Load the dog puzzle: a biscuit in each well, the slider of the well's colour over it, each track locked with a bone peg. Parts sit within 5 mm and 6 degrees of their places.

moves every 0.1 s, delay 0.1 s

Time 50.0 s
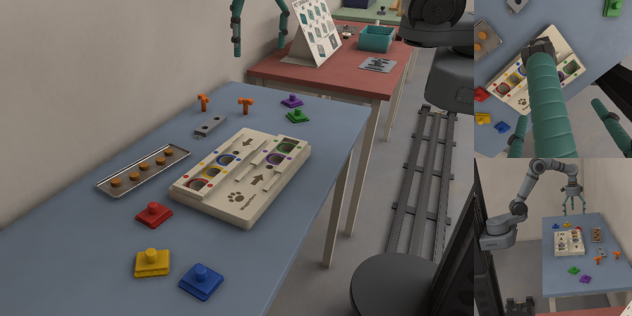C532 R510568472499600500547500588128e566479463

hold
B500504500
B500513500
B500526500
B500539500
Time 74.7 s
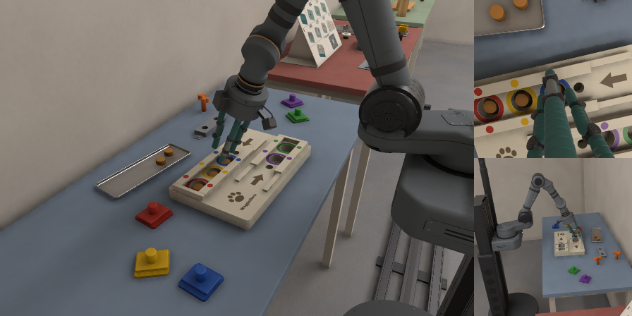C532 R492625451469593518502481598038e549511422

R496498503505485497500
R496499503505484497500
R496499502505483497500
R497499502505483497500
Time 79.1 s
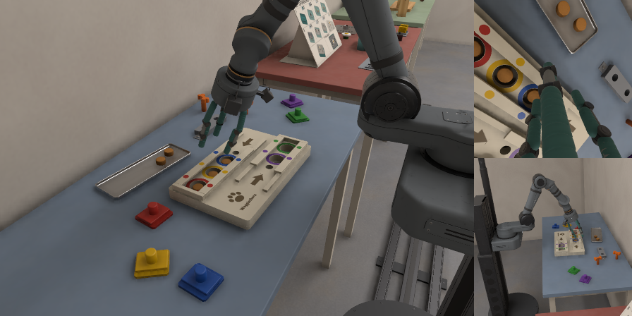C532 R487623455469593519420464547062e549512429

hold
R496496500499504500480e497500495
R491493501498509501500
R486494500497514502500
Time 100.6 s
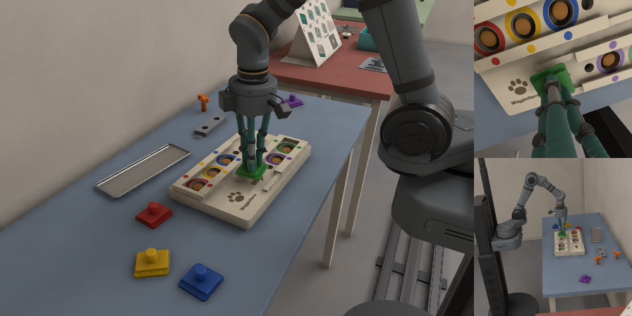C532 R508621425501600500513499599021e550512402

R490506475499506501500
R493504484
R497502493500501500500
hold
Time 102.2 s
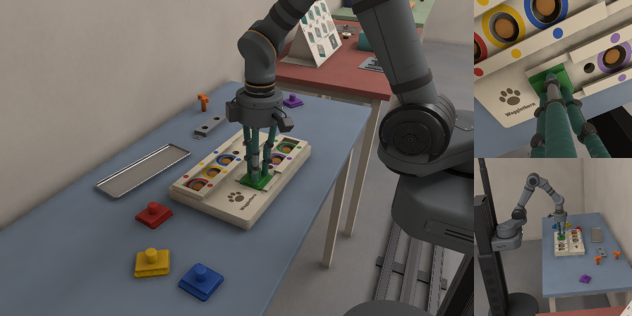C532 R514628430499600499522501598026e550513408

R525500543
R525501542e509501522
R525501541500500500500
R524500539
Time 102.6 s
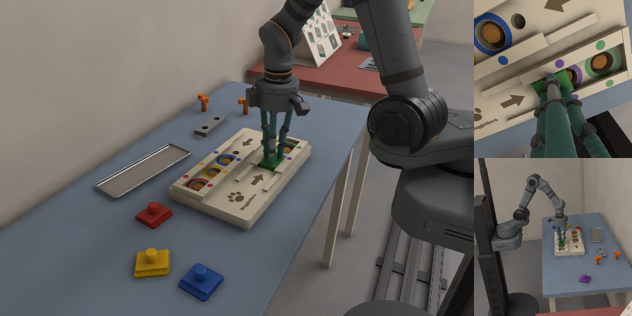C532 R526628451499600499522501598026e555513422

R520500534
R515500526
R510500516
R506500510
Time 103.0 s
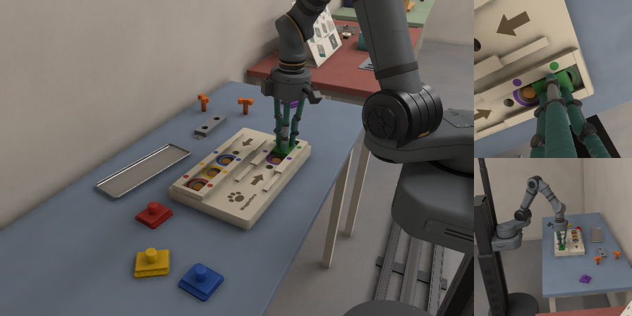C532 R534628464499600499522502598026e557514429

R503500505
hold
hold
hold
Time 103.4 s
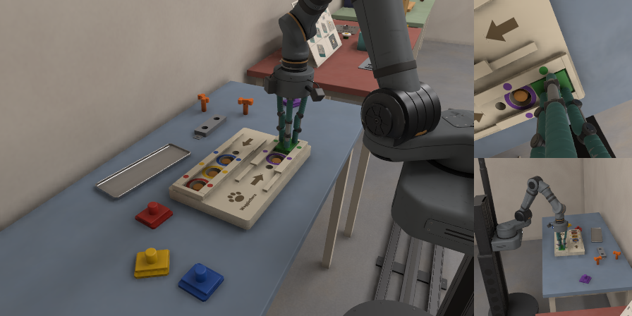C532 R535628467499600499522501598026e558514430

hold
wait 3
R499500500500500500508
hold
R500500499
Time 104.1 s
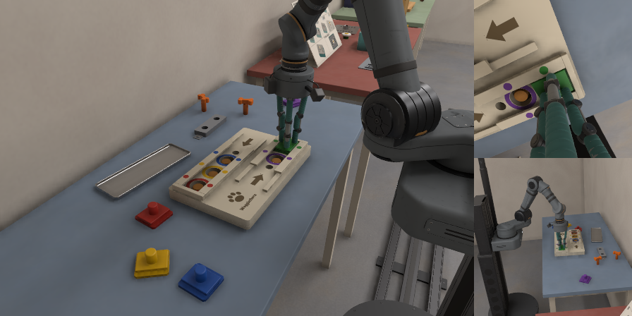C532 R535628466499600499522501598029e557514430

hold
R500494500
R500483501
R502477513
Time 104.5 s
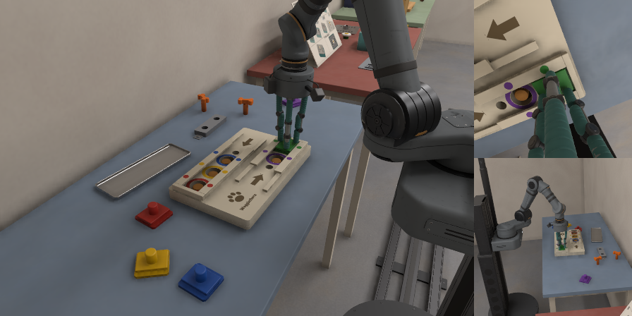C532 R535626466499600499522501598034e559513429

R505479531500501500500
R507487546500501500503
R508495553500501500500
R509500554501501500500
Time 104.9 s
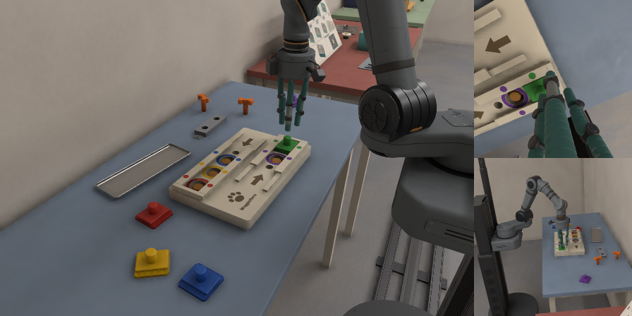C532 R537619481499600499523501597036e560514439

R509503553501502500500
R508505553
R508506553501501501500
R509507553502501501500
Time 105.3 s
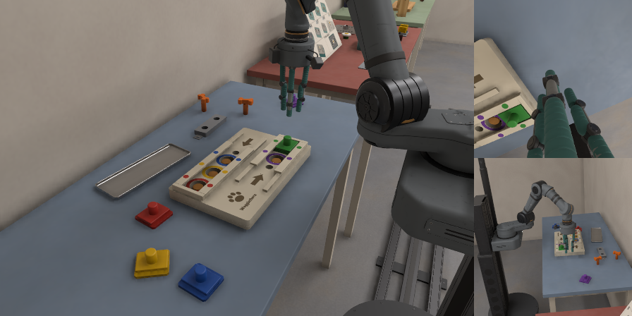C532 R541620501500600499525501597037e560519453

R509507552502502501500
R508507552
R508508553502501500500
R508508553502501500500
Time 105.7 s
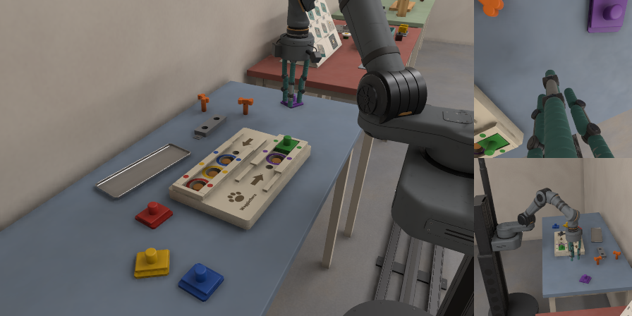C532 R545623526500600500527500596037e563530476

R507508553502502501500
R507508550
R507507545
R505505536501501501500
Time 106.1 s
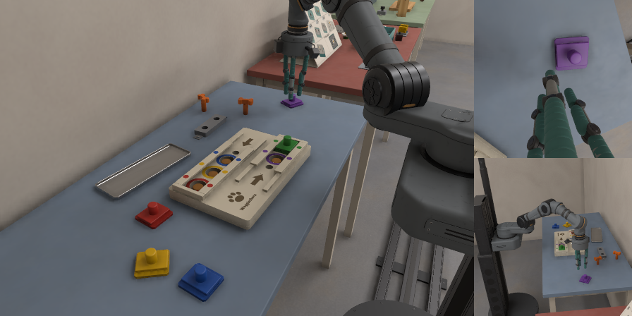C532 R548626546500600501529499596037e566541490

R503503524
R501501513
R499500505
hold
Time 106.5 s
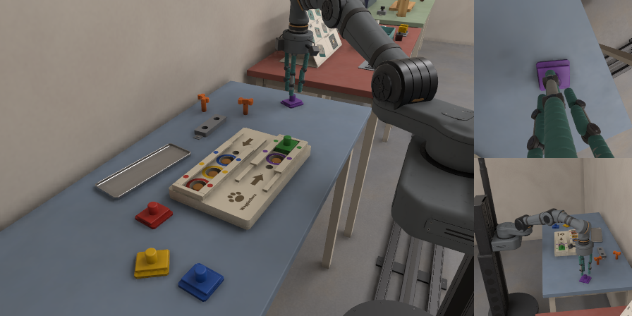C532 R550628557499600502530499596037e570551500

R499500501501500500500
hold
hold
R501507500
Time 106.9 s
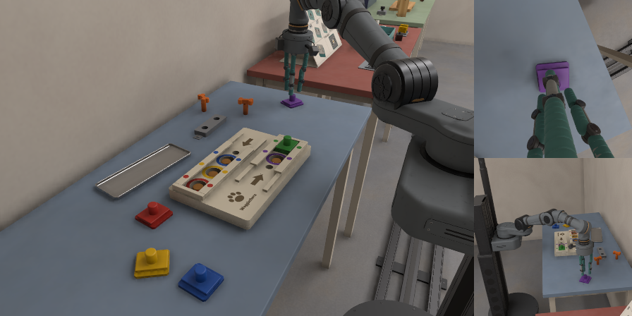C532 R549628557499600502529498596037e570551500

R502514501
R502516501
R501514501
R500510500e497507499
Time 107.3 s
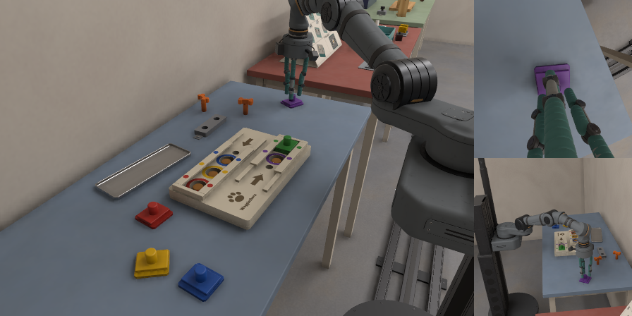C532 R550633558499600502530498595037e569553500

R500506500
hold
hold
R500500500500500500479
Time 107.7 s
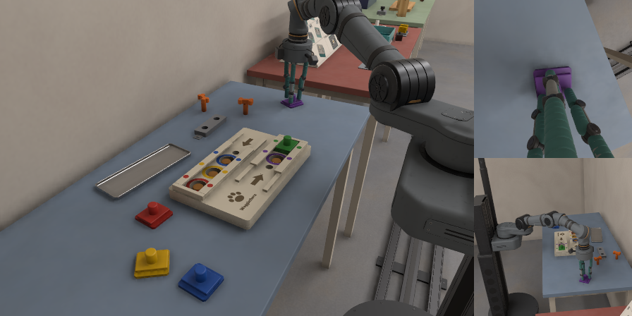C532 R550635558499600502530498596037e569555500

hold
hold
hold
hold
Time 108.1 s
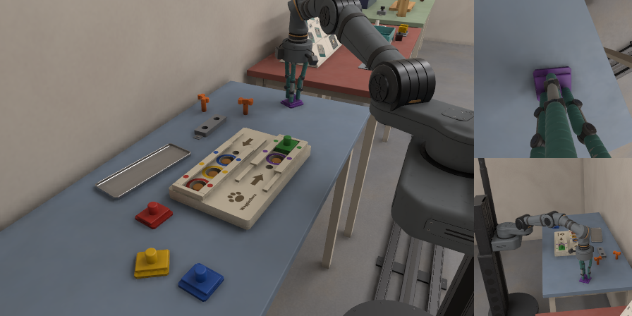C532 R550635558499600502530498596022e569555500

hold
R500498499
R498490494500500500494
R496481487500499500500
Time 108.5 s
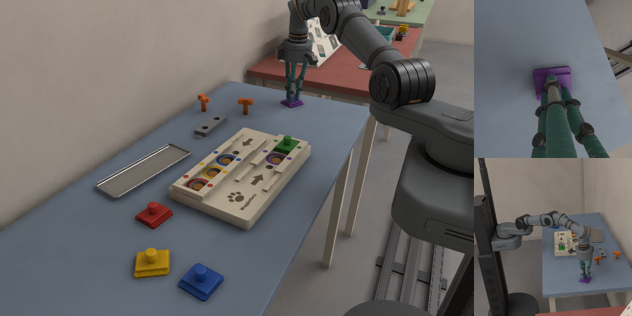C532 R550635557499600502530498596021e569553499

R491477473500498500500
R487477460500497500500
R484479452500496499500
R484482449499496499500
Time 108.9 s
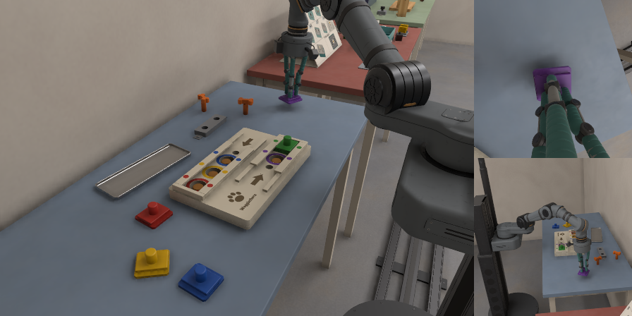C532 R546626547498600503527497596021e566541489

R485486449498496499500
R484487449498495499500
R484488449499495499500
R483489448499496499500
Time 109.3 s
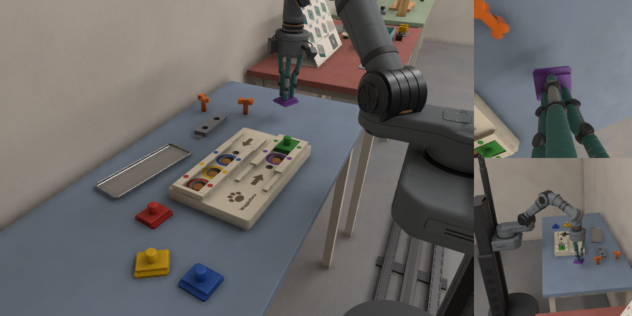C532 R539619522498600503519498598021e560525466

R483491448499496499500
R483492448499495500500
R484492448499495500500
R484493448499496499500e494489459
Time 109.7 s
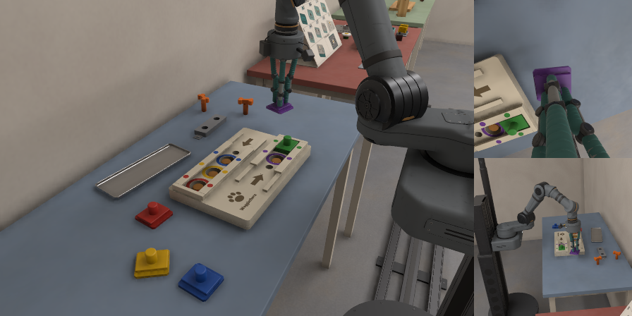C532 R531615500498600503513497599021e557517448

R483494448499496499500e494491460
R483496448499496499500e496491462
R483497449499495500500e498492463
R484498449499495500500
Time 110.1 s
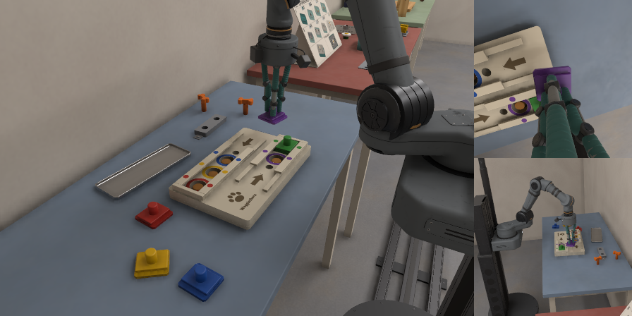C532 R524613477498600503507498600021e555513430

R483499448500496500500
R483500448500496500500
R483502448499495500500
R483504448499495500500
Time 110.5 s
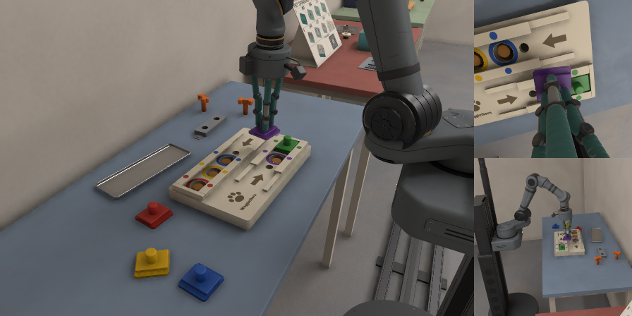C532 R517613455498600503500497600021e555511415

R483506449500496500500
R483508449500496500500
R484510450499495500500
R484513451499495500500
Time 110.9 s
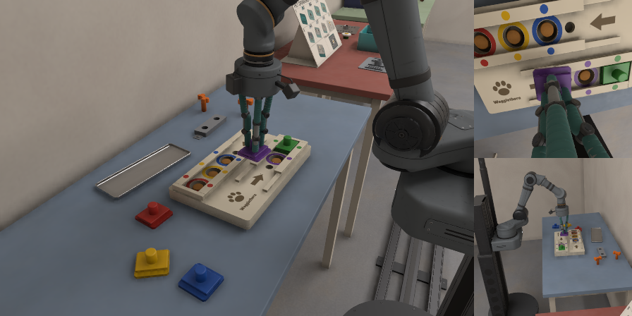C532 R510616432498600503493497600021e553511404

R485514456500496500500
R488515463500497501500
R492512474499498501500
R495508484
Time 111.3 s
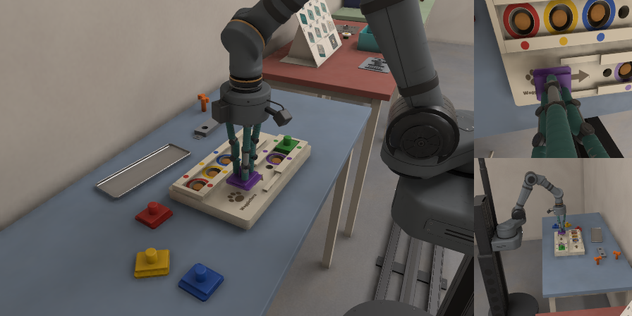C532 R504622414498600502488497599021e549513397

R498503493499499500500
R499501498
hold
hold
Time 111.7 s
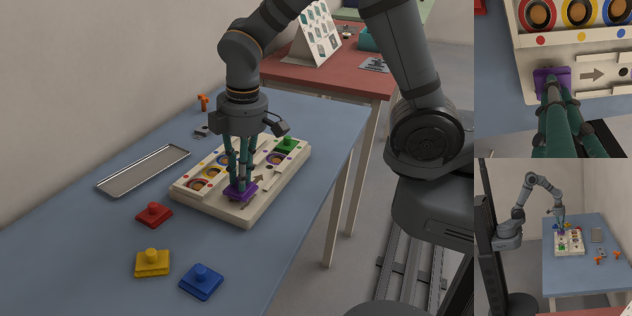C532 R503623412498600501487498599021e548513396

hold
hold
R501507502
R503513504
R507511509
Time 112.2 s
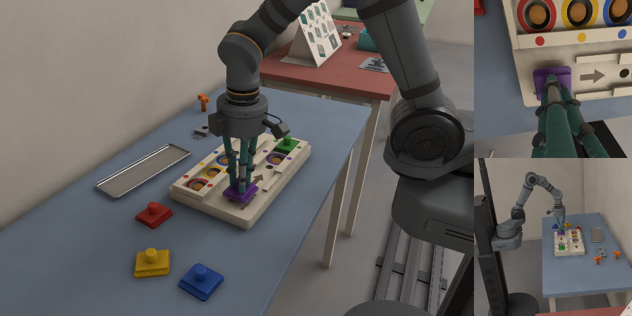C532 R503626412498600502487498599021e547514397

R510505515499500500500
R512501520
R513501523500500500510
R517501529500500500505
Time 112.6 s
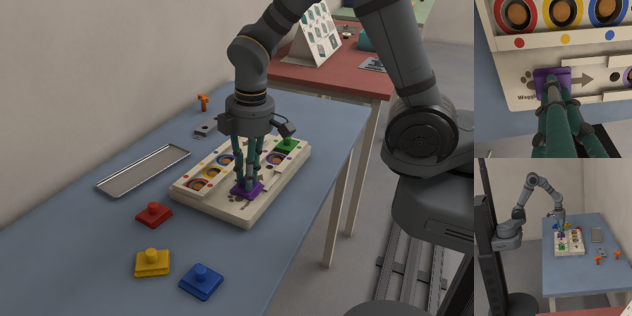C532 R508628421498600501487499599023e548513402

R522500535
R523500540
R524500540e509500520
R523500539
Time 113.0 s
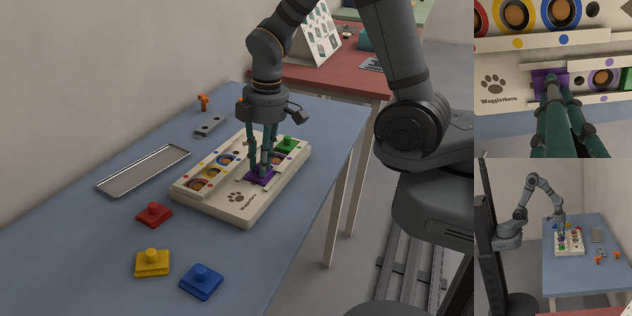C532 R518628437497600500487499599026e552512411

R522500536
R518500531
R513500523
R509500514
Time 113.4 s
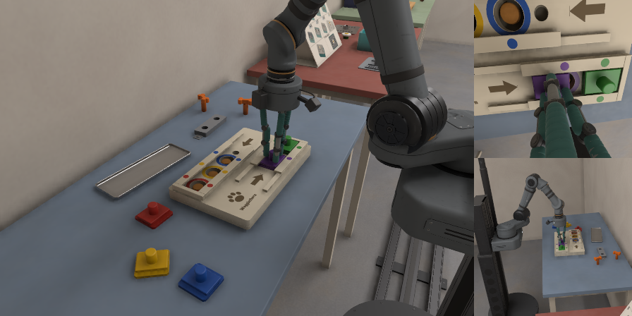C532 R526628450498600500487499599026e555512419

R506500509
hold
hold
R500500500
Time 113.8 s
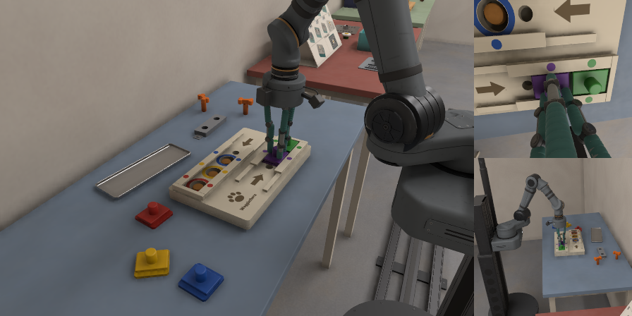C532 R527628452498600501487499599026e556512420

hold
R500500500500500500508
hold
hold
hold
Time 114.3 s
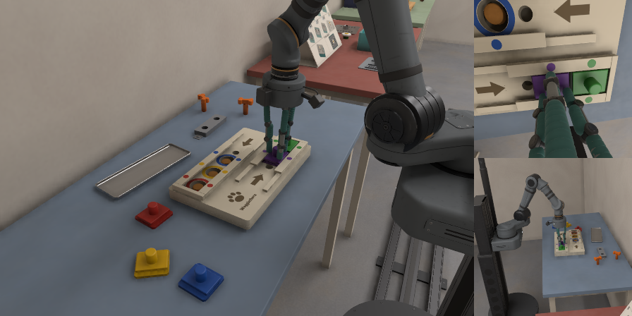C532 R527628452498600501487499599034e556512420

R500498500
R499489500
R496480498
R483479488500501499500
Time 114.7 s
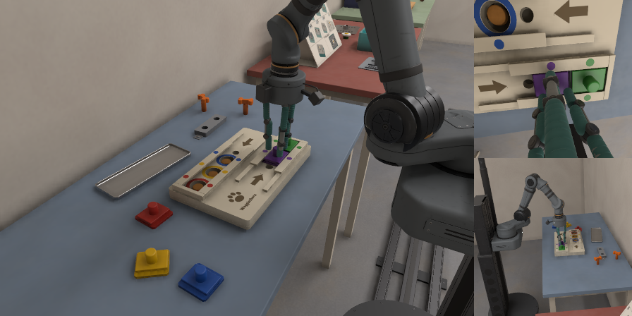C532 R527625452498600501487499599034e556511419

R468483479500502499503
R459490473500502499500
R457495471500502500500
R457499471500502500500
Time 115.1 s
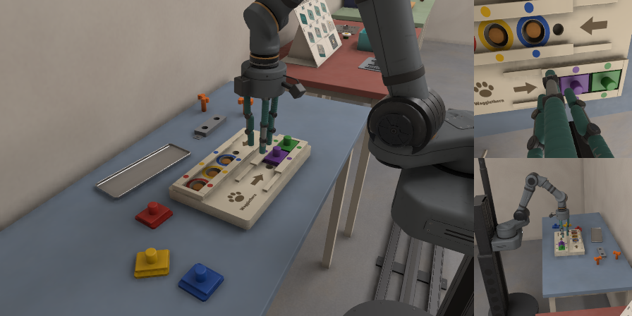C532 R513618443499600501489499599037e554511413

R457500472500502501500
R456502471499502501500
R457503471499502501500
R457504472500502501500
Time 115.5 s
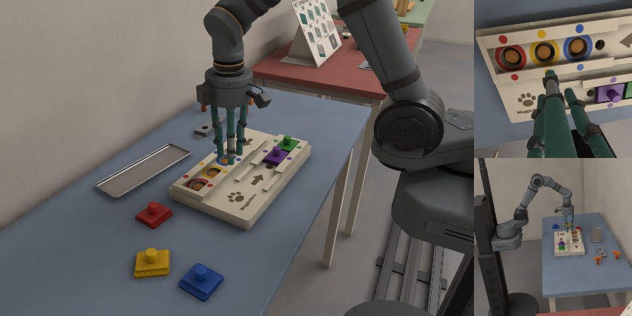C532 R492619429500600501493499600037e540517408

R457505472500502501500
R457507472499502501500
R457509472499502501500
R457510472500502501500
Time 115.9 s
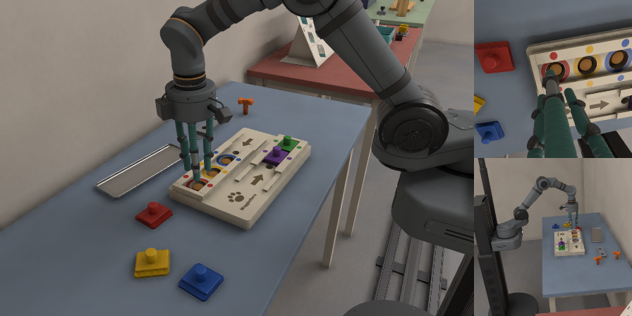C532 R474621416500600500496500600037e527526404

R458511473500502501500
R463512477500502501500
R468512481499502501500
R477509487
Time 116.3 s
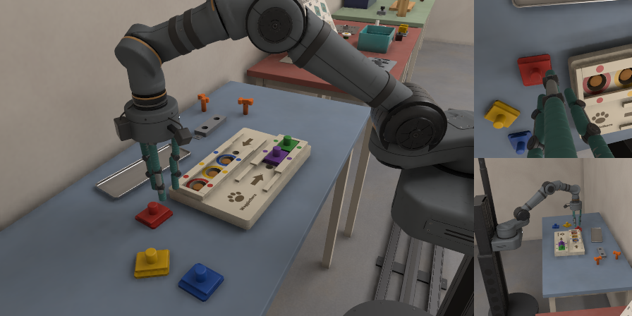C532 R458626405501600500499500600037e515539401

R486506493
R494503498
R498501500
hold
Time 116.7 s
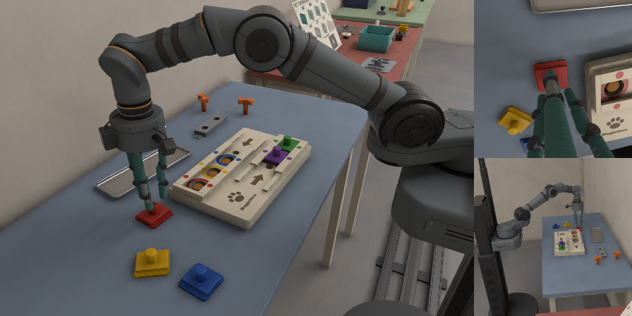C532 R454628403500600500499500600037e512543400

hold
R499507500
R499514500
R500516500
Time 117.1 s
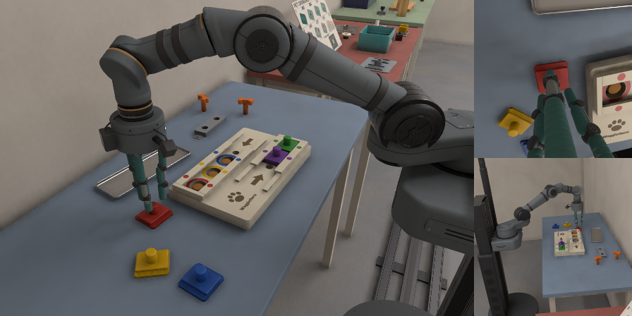C532 R454630403500600500499500600037e512544400

R500514500
R500510500
R500506500
R500503500e500504497
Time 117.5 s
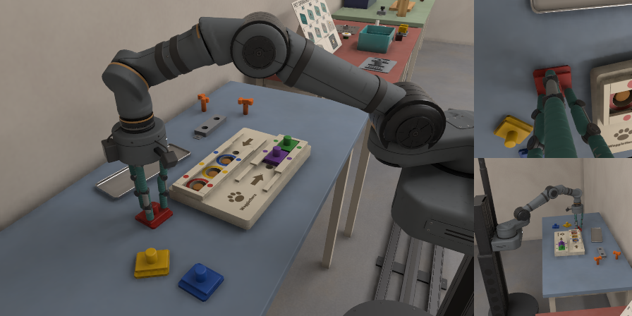C532 R454635403500600500499500600037e511546400

hold
hold
R500500501500500500479
R500500501
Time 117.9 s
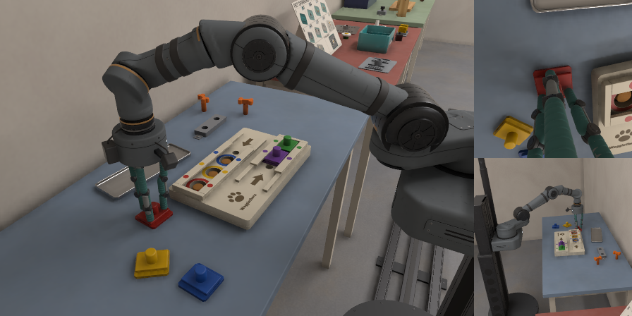C532 R454636403500600500499500600037e511547399

hold
hold
hold
hold
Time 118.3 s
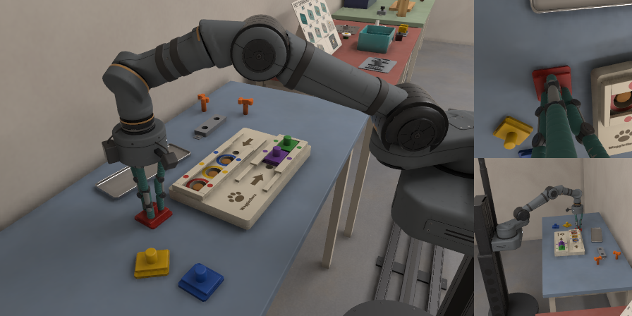C532 R454636403500600500499500600021e511547400

hold
R500500500500500500494
R500498500
R501489501
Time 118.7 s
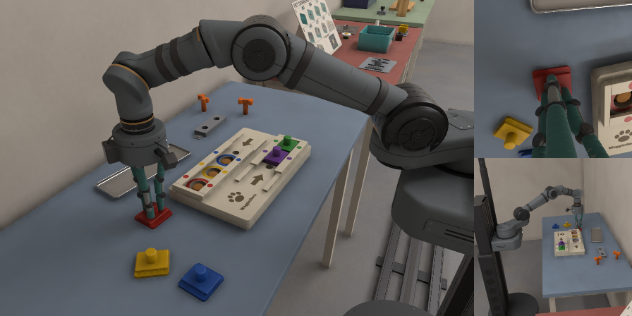C532 R454636403500600500499500600021e511547400

R502478504
R509468512
R517463522
R524468532
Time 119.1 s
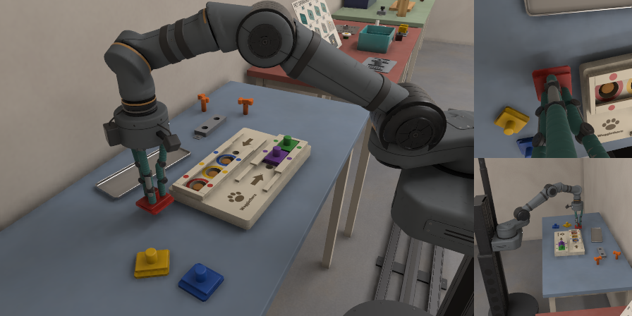C532 R458623408499600500499500600021e516538402

R528478537500499499500
R530486541
R531491542500499499500
R531495542500499499500
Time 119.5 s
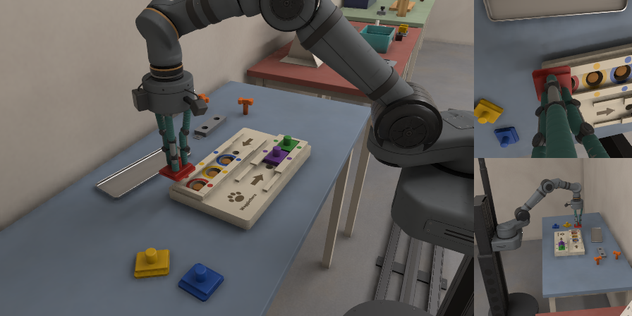C532 R468616423499600500498500600021e523529408

R531498542500499499500
R531500543500499499500
R531501542
R531502542500499499500e515495518
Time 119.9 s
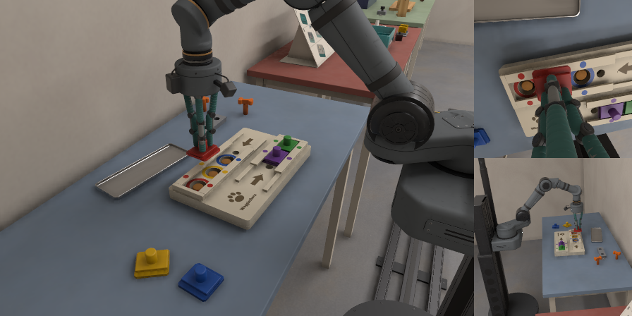C532 R483616444500600499496501600021e534522420

R531504542
R531505541501499500500
R531506542501498500500
R531506542
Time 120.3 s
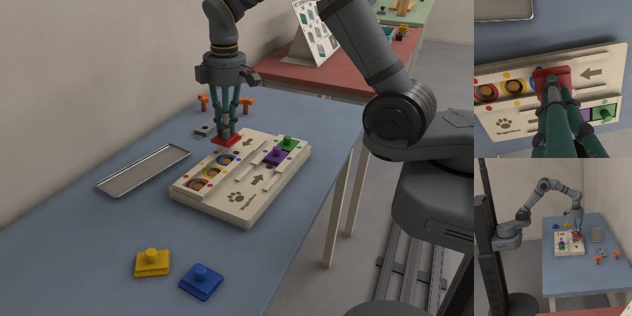C532 R497618462499600500494500600021e540520429

R530507542
R530508542500499499500
R530509541
R527508537
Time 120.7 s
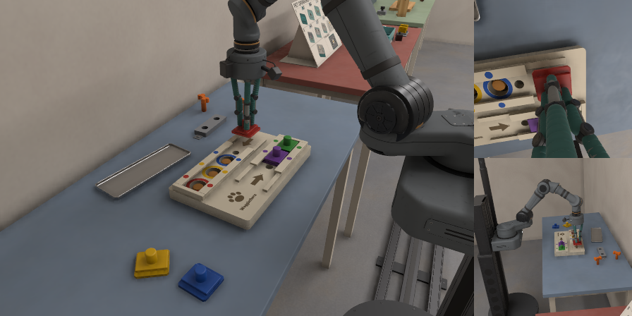C532 R508621478500600500493500600021e544521438

R523507531
R516505522501499500500
R510503513
R504501506
